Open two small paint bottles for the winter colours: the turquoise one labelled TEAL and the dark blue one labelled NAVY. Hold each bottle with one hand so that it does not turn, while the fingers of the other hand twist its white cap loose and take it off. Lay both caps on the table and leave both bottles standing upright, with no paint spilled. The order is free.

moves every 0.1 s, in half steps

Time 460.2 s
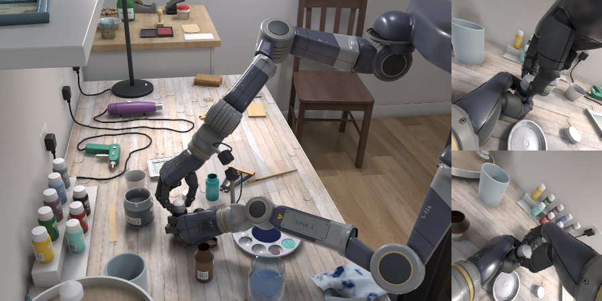C531 R474667463500600500406500467024t513526624i524564625m506565626r490543556l478542551e534591539 L472683468447553566581506559000t517461621i523448622m505446623r490458561l479460556e585657405

Lt505460474r500499498l500500498
Lt505459474m499516489r499499498l500500498
Rt502508498i499496499m500495498
Rt499501500i500499500m500499500 Ll500499498
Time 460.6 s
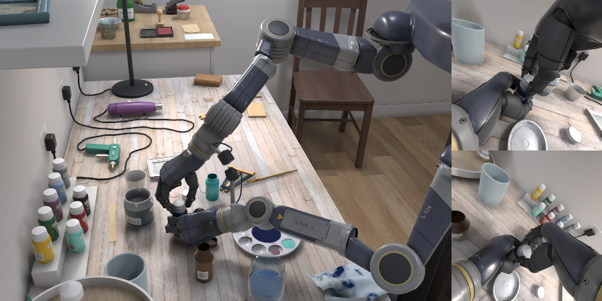C531 R474667463500600500406500467024t514526624i524565625m506565626r490543556l478542551e534591539 L472683468447553566581506559000t516462621i522448622m506447622r489455558l479460554e585657405

Rt499499500i500501500m500501500
Rt499497500i500502500m500503500
Rt500496500i500504500m500504500 Ll500499498
Rt500493500i500507500m500508500r500499502l500499501
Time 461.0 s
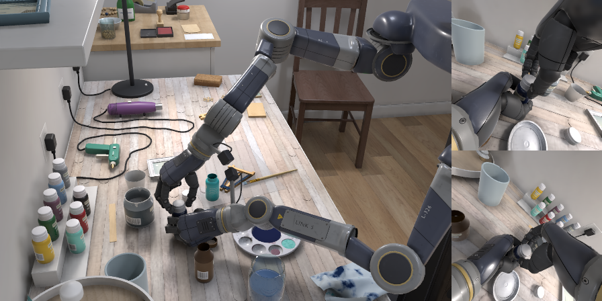C531 R474667463500600500405500467029t513524624i524568626m506568626r490543556l478542551e534591539 L472683467447553566580506559000t516462621i522448622m506447622r489455558l478459552e585657405

Rt501493500i499511499m500510499r500498504l500499504
Ri499509500m500507499r500497505l500499503
Rt501497500i500504500r500499506l501499505
Rt501499500
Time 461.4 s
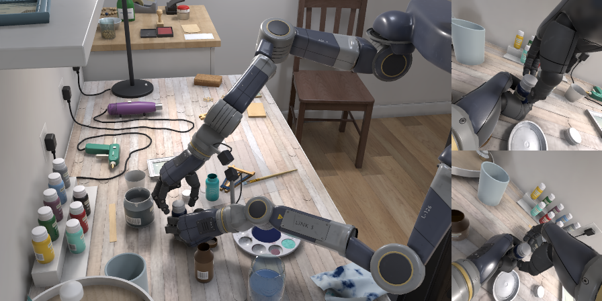C531 R474667464500600500405500468046t514517624i523579625m506578625r490541560l478540554e534591540 L472683467447553566580506559000t516462621i522447622m506447622r489455558l478458551e585657405

Rr500501503l500500503
Rr500500502l500500502
Rr500500502
hold
Rr500499501l501500501
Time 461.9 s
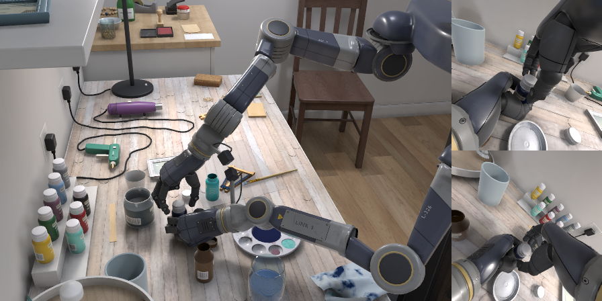C531 R474667463500600500405500467047t515516624i524578625m506578625r490541565l478540558e534591539 L472683467447553566580506559000t516462621i522447622m506447622r489455558l478458551e585657405

R502490500498500500500r500499501
R502474502492502499500
R503466506482504498500l500499501 Lt504460475i496520490m499516489r500501499
R503468508472506499500
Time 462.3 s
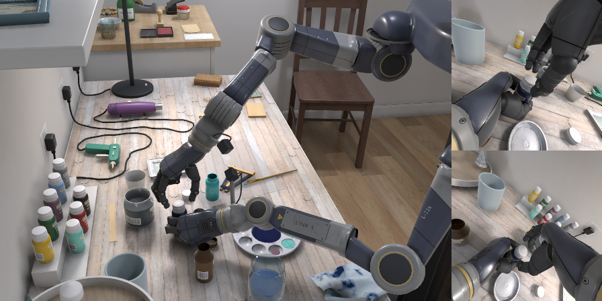C531 R474663464500600493405498469047t515516624i524578625m506578625r490540566l479539559e534590543 L472683467447553566580506559000t516462621i523448622m506447622r489455558l478458551e585657405

R503476510466506499500
R505480511464508496500e509510555 Li496519491
R505480513462508496500
R507480515462508498500
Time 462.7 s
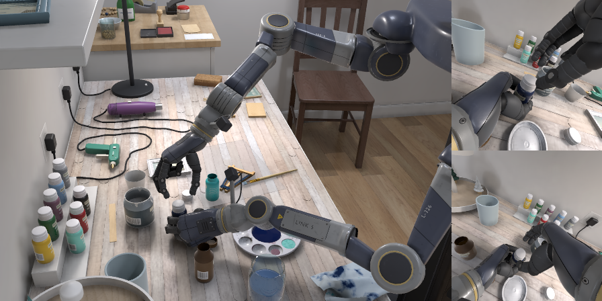C531 R475658465501594467403493476047t515516624i524578625m506578625r490540566l479539560e536591556 L472682467447553566580506559000t516462621i522447623m506447622r489455558l478458551e585657405

R506484517464508498500 Li496521490
R508484517464506496500
R510488519464506496500e517536548 L502494500
R510488521464508498500e523538549 L502484500i495519490m499517488
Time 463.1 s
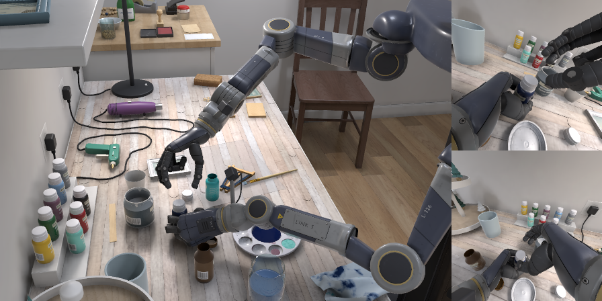C531 R476654468500580440402489485047t515516624i524578625m506578625r490540566l479539560e540598568 L472682467447553566580506559000t516462621i523448623m506447622r489455558l478458551e585657405

R510490521464508498500 L504476500
R510492521462508496500 L504474500500498500500
R512494521464508496500 L504474500500496500500i495517493e492490495
R512496521464508498500 L506474501500494500500e492492497
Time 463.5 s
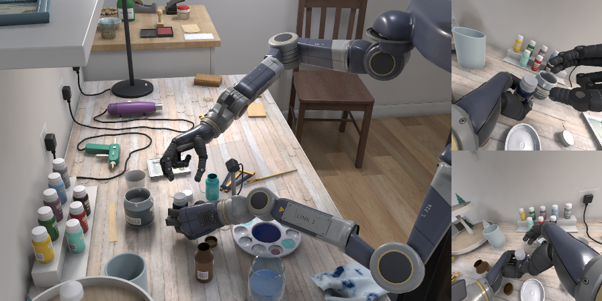C531 R478651472497560420401488494047t515516624i524578625m506578625r490540566l479539560e547611578 L472677468446553565579506561000t515462621i524448623m506447622r489454558l478458551e584655403

R512496519464506498500 L508474499500494500500
R512496519464506496500 L508474501500494500500i495520490
R512496519464508496500 L508474501500494500500
R512498519464508498500 L510476501500494502500
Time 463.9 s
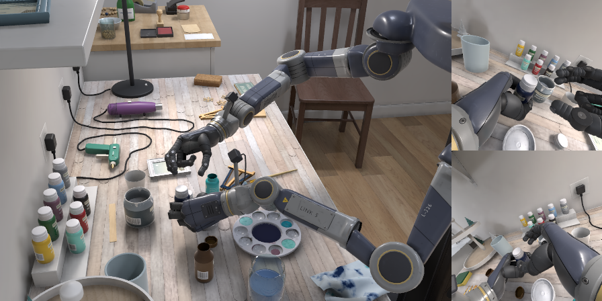C531 R480650476493537407401490503047t515516624i524578625m506578625r490540566l479539560e556626584 L473671468443553563576506565000t516462621i523447623m506447622r489454558l478458551e583655404

R512498519464508498500 L512476501500494502500
R512498519464508498500 L512476501500492500500
R511498515470506497500 L512476501500492500500
R505498507484502498500 L512478501500494500500
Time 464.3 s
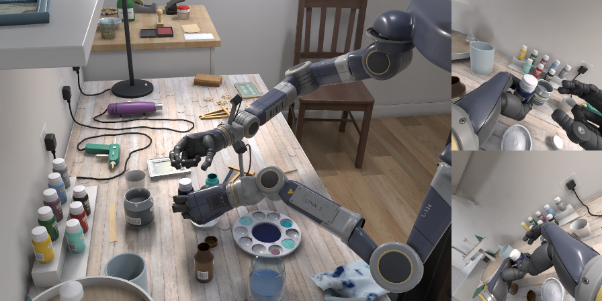C531 R481649480489514402401493510047t515516624i524578625m506578625r490540566l479539560e564636585 L475666468439553559572506569000t516462621i523447623m506447622r489454558l478458551e584656405

L510482501500496500500
L506490501
L504496500
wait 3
Lt504460476
hold
R502498498
hold
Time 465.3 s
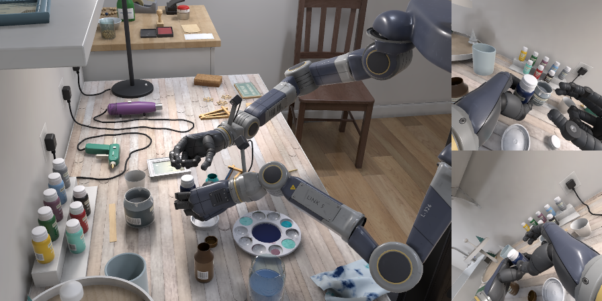C531 R481649480489514402401493510047t515516624i524578625m506578625r490540566l479539560e563636585 L476665468439553559572506570000t516462621i523447623m506447622r489454558l478458551e584656405

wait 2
Rt500499500i499501500
Rt500494501i498507501m499490495
Rt500484501i496517501m498477482
Rt500477500i494523499m499470464
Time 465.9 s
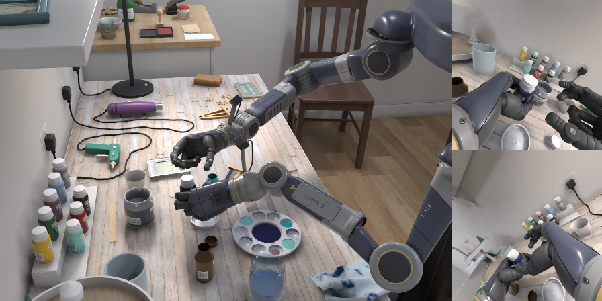C531 R481649480489514402401493510055t515505626i521591627m505560613r490540566l479539560e563636585 L476665468439553559572506570000t516462621i523447623m506447622r489454558l478458551e584656405

Rt501479498i494519497m501478460
Ri495511497m501489473
Rt500495498
Rm500499494 Lt503461476m498518487
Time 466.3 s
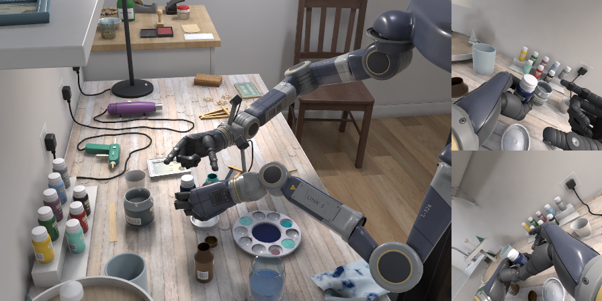C531 R481649480489514402401493510071t515489623i515606623m506543579r490540566l479539560e563636585 L476665468439553559572506570000t516462621i523447623m506447622r489454558l478458551e584656405

Rm500500495
Rt500511501i500492502
Rt500518502i500488502
Rt500516501i500488501
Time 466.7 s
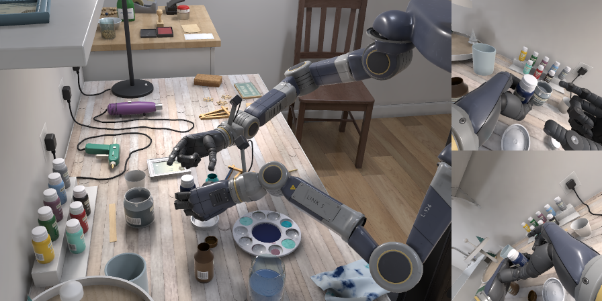C531 R481649480489514402401493510058t515498624i515598625m506544574r490540566l479539560e563636585 L476665468439553559572506570000t515462621i523447623m506447622r489454558l478458551e584656405

Rt500513500i500488500
Rt500512500i500489500
Rt500506500i500488500
Rt500505500i500489500
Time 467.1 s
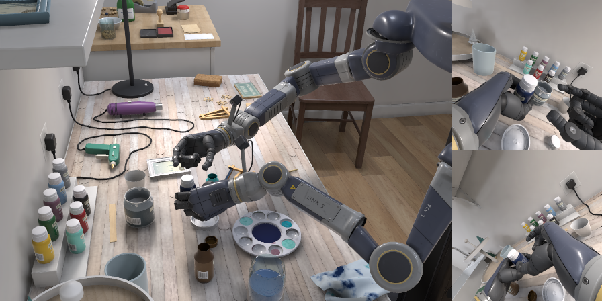C531 R481649480489514402401493510034t515513624i515582625m506544574r490540566l479539560e563636585 L476665468439553559572506570000t515462621i523447623m506447622r489454558l478458551e584656405

Rt500503500i500495500
Ri500496500
Rt500503500
Rt501508499i501488498m500500499r500500499l500500499
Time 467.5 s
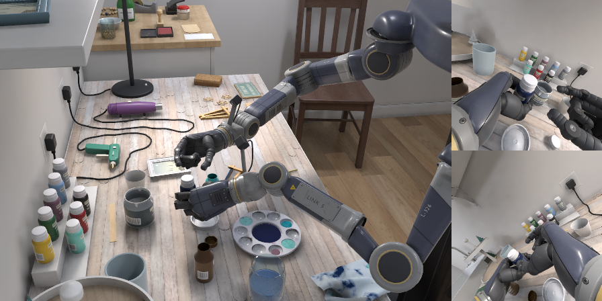C531 R481649480489514402401493510028t515517624i515576625m506544574r490540566l479539560e563636585 L476665468439553559572506570000t515462621i523447623m506447622r489454558l478458551e584656405

Rt500501500i500499500m501500500r500501500l501500500
R503502490r500501500
R503506472496500498500m500500501r500500501 Lt503461477
R500508458494500497500
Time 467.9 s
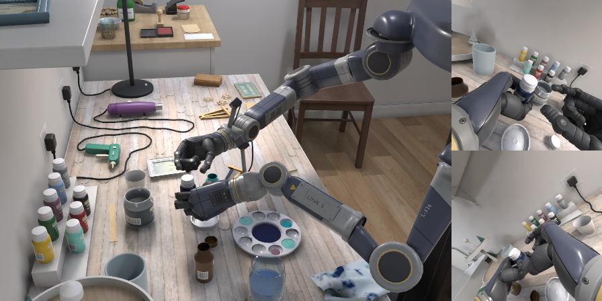C531 R481650476489512401401494510027t515517624i515575625m506543574r490540566l479539560e563639583 L476665468439553559572506570000t515462621i523447623m506447622r489454558l478458551e584656405

R499506454496500498500i500501500
R498504458496500498500
R500502462
R501500468
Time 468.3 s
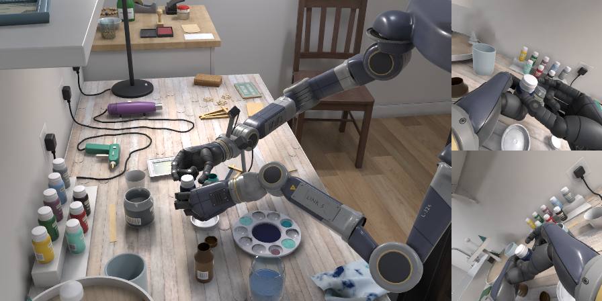C531 R480651467490510401401496510027t515517624i515576625m506543575r490540567l479539560e562646574 L476665468439553558572506570000t515462621i523447623m506447622r489454558l478458551e584656405

R501498474
R500498480
hold
hold
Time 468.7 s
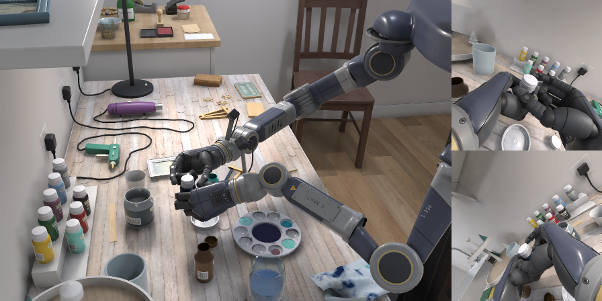C531 R480650464490510401401496510027t515518624i515576625m506543575r490540567l479539560e562649570 L476665468439553559572506570000t515462621i523447623m506447622r489454558l478458551e584656405

hold
Rt500503500i500496500r500500499
Rt501521496i502479496m500500498r500500498l500501498
Rt500504499i500496499m500500499r500500499l499500500
Rt501523494i502479494m500500498r500500498l500500499
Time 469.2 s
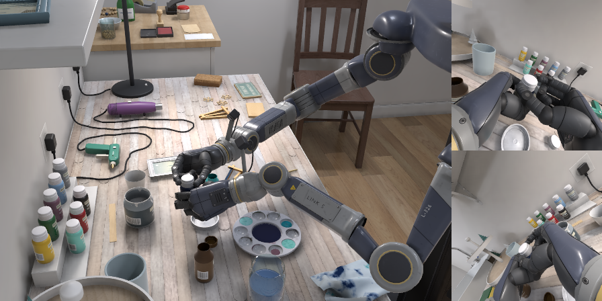C531 R480651464490510401401496510014t516527623i516567625m506543573r490540565l479539559e562649570 L476665468439553559572506569000t515462621i523447623m506447622r489454558l478458551e584656405

R502498498t499494501i499505501m500500501r500500501l500500501 Lt502461477m498518486
R503498494500498500500i499506501
R501498492500494500500t499492501i499507501
R501496490500492502500i500503501
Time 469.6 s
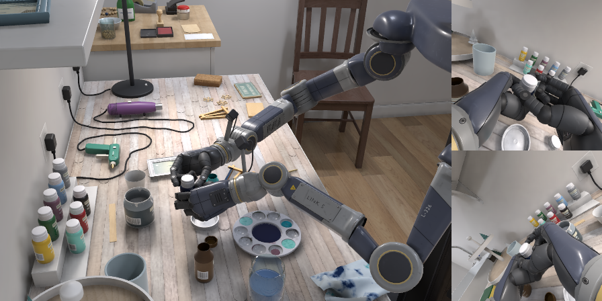C531 R480651463492510401400496508020t515522624i515572625m506543574r490540566l479539560e560646571 L476665468439553559572506570000t515462621i523447623m506447622r490454558l478458551e584656405

R503496492500494502500i500500501
Ri500498500
hold
hold
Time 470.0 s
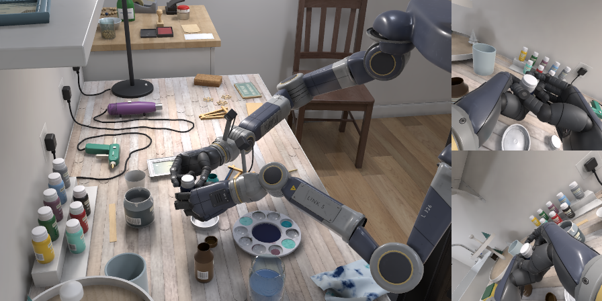C531 R480650462494510401400495505021t515521624i515572626m506543574r490540566l479539560e556641572 L476665468439553559572506570000t515462621i523447623m506447622r490454558l478458551e584656405

hold
R502500498t500504501i500494500
Rt500505500
Rt500505500i500493500
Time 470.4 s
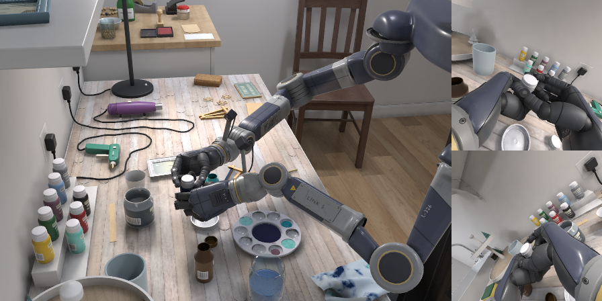C531 R480650462494510401400495505017t515524625i515568626m506543574r490540566l479539560e556641572 L476665468439553559572506570000t515462621i523447623m506447622r490454558l478458551e584656405

Rt500506500i500493500
Rt500505500i500493500
Rt500505500i500498500
Rt500504499i501493498
Rt501514496i503483494m500500498r500500498l500500498
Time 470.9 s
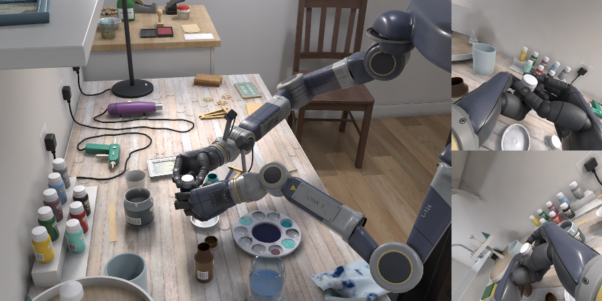C531 R480650462494510401400495505010t515528625i515564626m506543574r490540566l479539560e557641572 L476665468439553559572506570000t515462621i523447623m506447622r490454558l478458551e584656405

Rt502523492i504475490m500500497r500500497
Rt503525490i505474489m500500497l501500497
Rt503525491m500500497r500500497 Lt503462478m498519485
Rt502525491m500500497r500500497l501501497
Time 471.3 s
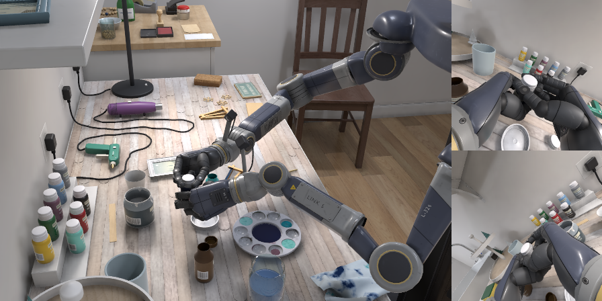C531 R480650462494510401400495505006t515531624i516559625m506544569r490540562l479539556e556641572 L476665468439553559572506569000t514462621i523448623m506447622r490454558l478458551e584656405

Rm500500497
Rm500500497r500500497l500500498
Rm500500497l500500498
Rt504535483i507466482m500500497r500501497l500500498
Rt507549469i511454467l500501498
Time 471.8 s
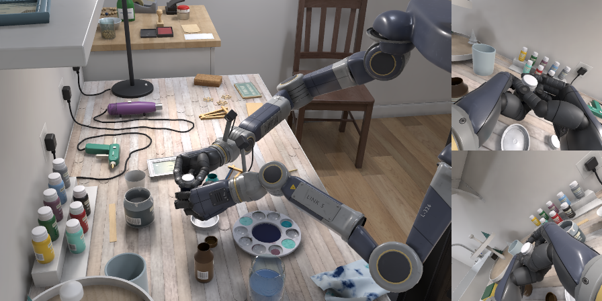C531 R480650462494510401400495505005t515532624i516559625m506544565r490540559l479540553e556642572 L476665468439553558572507570000t514462621i523448623m506447622r490454558l478458551e584656405

Ri511454466m500501498
Rt507546470r500501499l500501499
Rt507545471l500501499
Rr499501499
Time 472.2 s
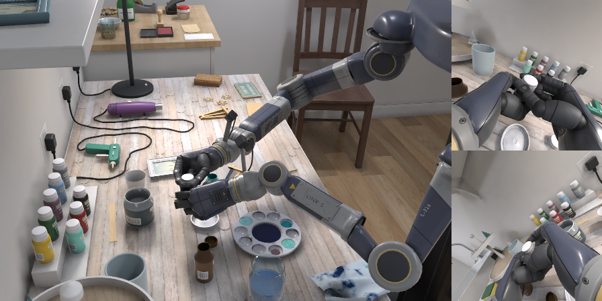C531 R480651461495510401400495505002t516535622i516559624m506547563r490542557l478542551e557642572 L476665468439554558572507569000t514462621i523448623m506447622r490455558l478458551e583656405

hold
R500496504
Rr500501499
R500496502500498500500 L502500496502502500500
R500498500500492500500 L502500496502508498500e500490484
R500498498500486502500 L502500496502514498500
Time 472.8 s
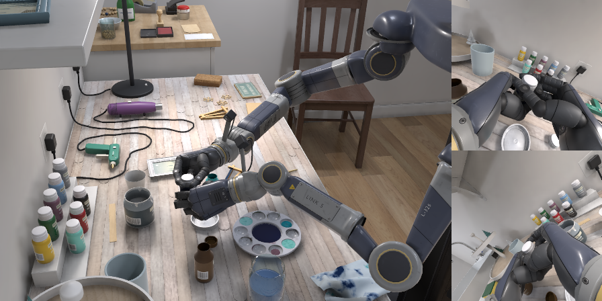C531 R480651461496510401400495503002t516536622i516559623m506547563r490543556l478542551e553637572 L476665468440554559573507568000t514462621i523448623m506447622r490455558l478458551e583655404

R500498498500484502500 L504498498502516498500
R500496500500486502500 L504498498502514500500
L504498500502508500500
hold
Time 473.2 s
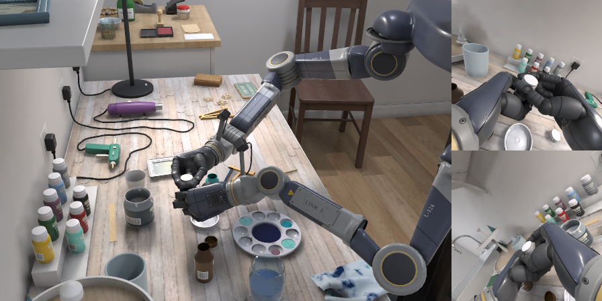C531 R480651461506510401400494494001t517536622i516558623m507546561r490543556l478542551e547624572 L477665468446554564579506561000t515462621i523448623m506447622r490455558l478458551e583653401

hold
R502498500498492500500 L504500500502508500500
R502498500498484502500 L504500498502514500500
R500498498500480502500 L504498498502516500500
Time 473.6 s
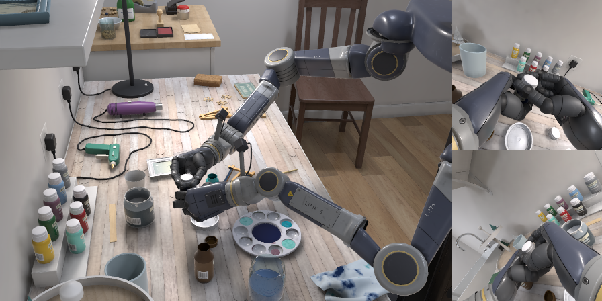C531 R480651461509510401401494490001t518536622i516558623m507546560r490543556l478542551e544620570 L477665469449555566581505559000t516462621i523448623m506447622r490455557l478458551e583652399

R502498498500480502500 L504500498502514498500t502461478r500501499
Rt503543471i510456469
Re489482487
R504496502500496500500 L504498502502504500500
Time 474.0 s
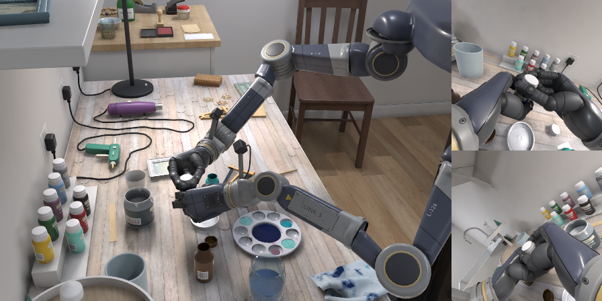C531 R480651461518510402402493481000t519536622i516557623m507545559r490543556l478542551e541614567 L477665468453555569584504554000t517463621i522448622m506448622r490456556l478458550e583650396

hold
hold
R502498500498492502500 L502500500502510500500
R502498500498486502500 L504500500502514500500e492472477
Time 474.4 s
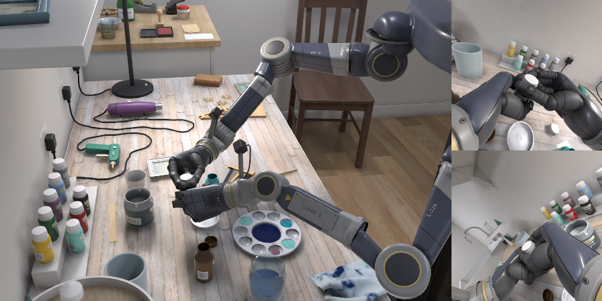C531 R480651461520510403403492479000t519537622i516557623m507545559r490543556l478542551e540612566 L477665469455555570586504551000t517463621i522448622m506448622r490456555l478458550e582649395

R504498498498484502500 L504500500502516498500t500460476m499518486r500501500
R504498498498484502500 L504500500504516498500
Rt501543472m500500504 L504498500504512500500
R504498500500494500500 L504498500m499517488
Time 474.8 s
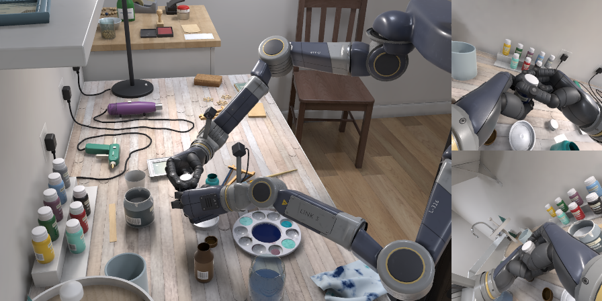C531 R481651461528510404405492471000t520537622i516557623m507545558r490543556l478542551e539610563 L478665469461555574589503545000t519463621i522449622m505448621r490457553l478458550e581644391

R504498502
hold
R502498502498496500500
R502498502498492502500 L504498502502510498500
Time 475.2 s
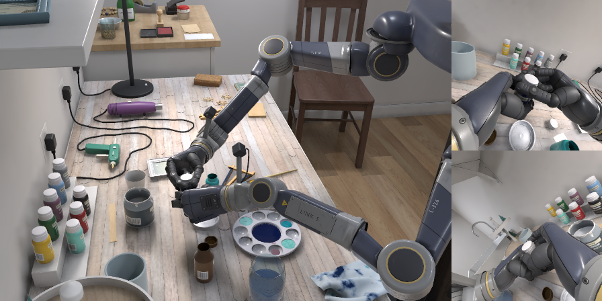C531 R481651461529510405405492471000t520536622i516557623m507545558r490543556l478542551e538610562 L478665469461555574590503544000t519463621i522449622m506449621r490457553l478458550e581644391

R502498502498488502500 L504498500502518498500t497460476
R502498500498486502500 L506498501502520498500
R502498500498486500500 L504498498502518500500
R502498502498490500500 L504498498
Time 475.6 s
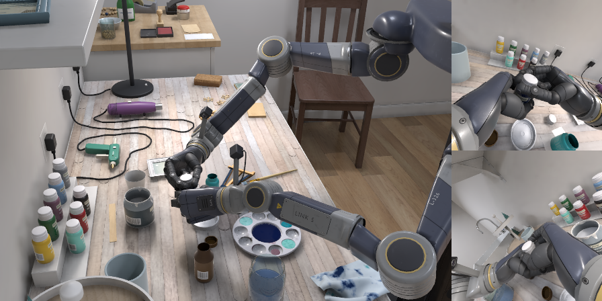C531 R481651461534510407407491465000t520537622i516557623m507545558r490543556l478542551e537609559 L478665469470555578593502536000t519462621i522450622m506449621r490457553l478458550e578635387

Rt500543472
hold
hold
R502498504500492502500 L506498503504512498500
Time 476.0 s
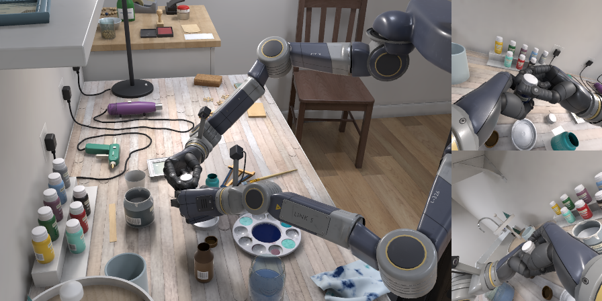C531 R481651461537510407408491462000t519537622i516557623m507545558r490543556l478542551e537609559 L478665469472555578594502533000t519462621i522450622m506449621r490457553l478458550e578635386

R502498502500486502500e496514480 L508498503504520498500t496460475i497517491
R502498500498484502500 L510500505502522498500
R502500502498486500500t499543472 L508500501502518498500
L504496496502510500500
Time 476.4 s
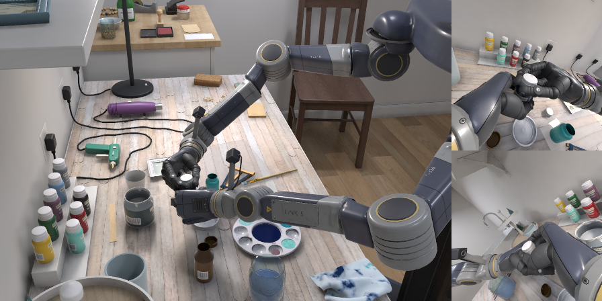C531 R481651461545510411412490454000t519537622i517557623m507545559r490543556l478542551e536611555 L479665469483555582598500520000t519462621i522450622m506450621r489457553l478458550e570615384

hold
hold
hold
Rt497524489i504475488m500500502
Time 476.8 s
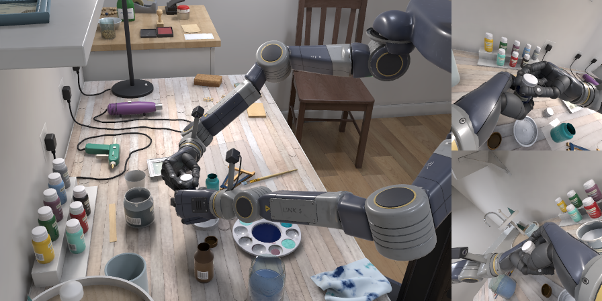C531 R481650461545510412412490454000t519536622i517557623m507546559r490543556l478542551e536611554 L479665469483555582598501520000t519462621i522450622m506450621r489457553l478458550e569610384

Rt500501500i500499500m500500501
Rt500499500i500501500 Lt497459474i497516492m499515489
Rt500498500i499502500
Rt499497499i500502499
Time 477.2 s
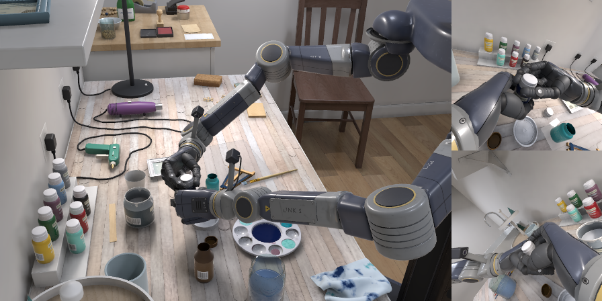C531 R481650461546510412412490454005t520533623i516561624m507546560r490543556l478542551e536611554 L479665469483555582598501520000t519462621i522450622m505449621r489457554l478458550e569610385

Rt498491500i500507500m500498503r500499502l500499501 Li497515492m499514489
Rt497489501i500511501m500499506r500497504l500500503
Rt497492502i499512502m500497508r500498507l500499503 L504498500
Ri499507501m500498508r500499504l501498506
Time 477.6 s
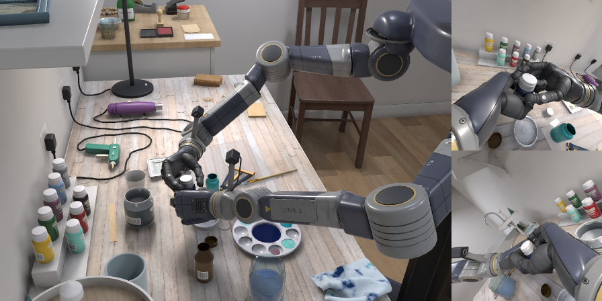C531 R481651461545510411412490454020t517523624i516573625m507543567r490540561l478541554e536611555 L479665469483554582598500520000t519462621i522450621m506449621r489457554l478458551e569610384

Rt498499501i499500501m500499507r500500502 Li497515493m498515489
Ri499498500m500501505r500500502l500500503
R504498500m499502504l500500502
R504498500i500499500m499501503r500500502
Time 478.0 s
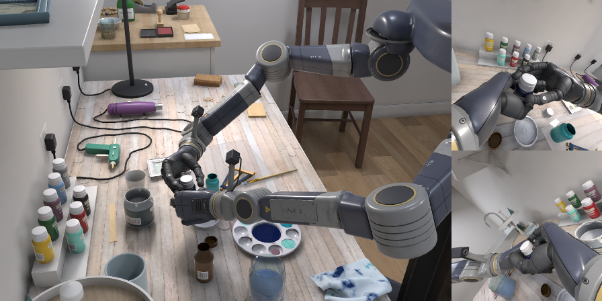C531 R481651461545510411412490454020t515522624i515572625m507543572r490540563l478540558e536611555 L479665468483554582598500520000t519462621i523450622m506449622r489457554l478458551e569609384

R502498502m499501503r500500502
R500496504m500501503r500500502
R500496504m500501503
R499494506
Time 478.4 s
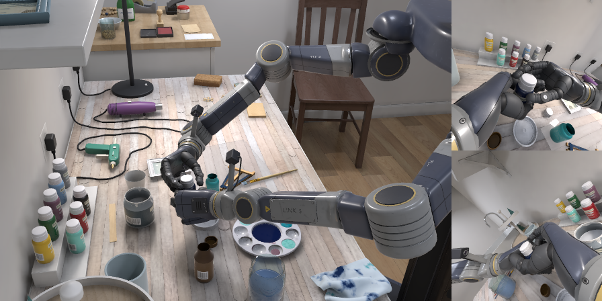C531 R481650462545510411412490454020t515522624i515572626m506544576r490540566l478539559e536611555 L479665469483554582598500520000t519462621i523450622m506449622r489456554l478458551e569610384

R499494508m500500499
R497490512
R494486518
R489478529t500495500i500504500
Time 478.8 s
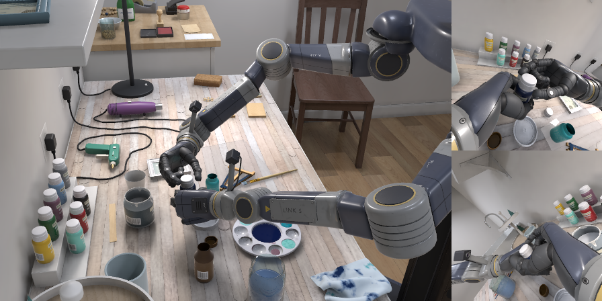C531 R480648464545510411412490454020t515522624i515572626m506544574r490540566l478539559e536610556 L479665469483554582598500520000t519462621i523450622m506449622r489456554l478458551e569610385

R482470542i500505500
R477466548
R480466544
R487474533
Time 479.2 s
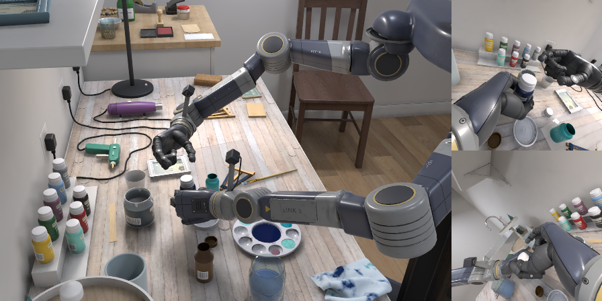C531 R474641475545510411412490454027t515518624i515577626m506544574r490540566l478539559e537606559 L479665469483554582598500520000t519462621i523450622m506449622r489456554l478458551e569610384

hold
R502496502
Ri500499500
hold
Rt500499500i500501500 Lt496459474i497514494
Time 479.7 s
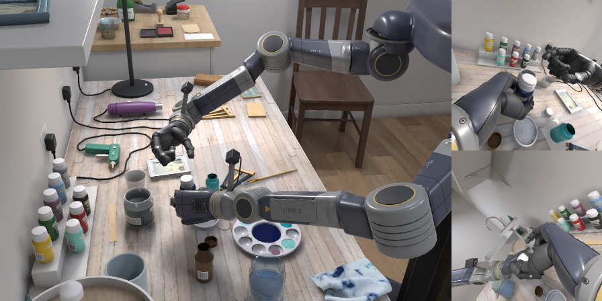C531 R474641476545510411412490454028t515517624i515576626m506544574r490540566l478539559e537606560 L479665469483554582598500520000t519462621i523450622m506449622r489456554l478458551e569610384

Rt500493501i501509501m500501511
Rt500483501i503517501m499509532 Li497516492
Rt500475500i506522500m499538547 Li498521489
Rt500478497i506520497m501559537
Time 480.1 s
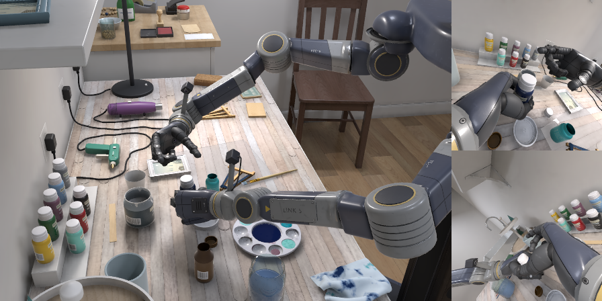C531 R474641476545510411412490454070t515497625i520598626m505565617r490540566l478539559e537606560 L479665469483554582598500520000t519462621i522450622m506449622r489456554l478458551e569610384

Ri505512497m501547517 Li497516492
Rm501529502 Li497514494
Rt500498500i502504499
Li497515493
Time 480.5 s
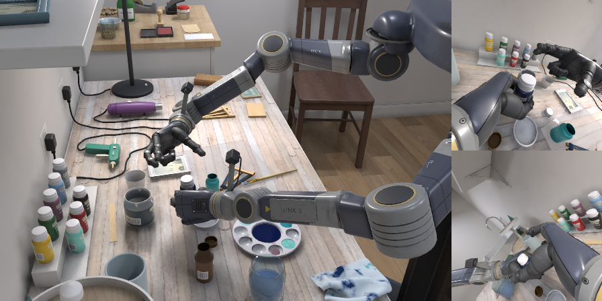C531 R474641476545510411412490454096t515488623i523603625m506606625r490540566l478539559e537606560 L479665469483554582598500520000t519461621i522449623m506449622r489456554l478458551e569610384

Li497517491
hold
Li497515493
hold
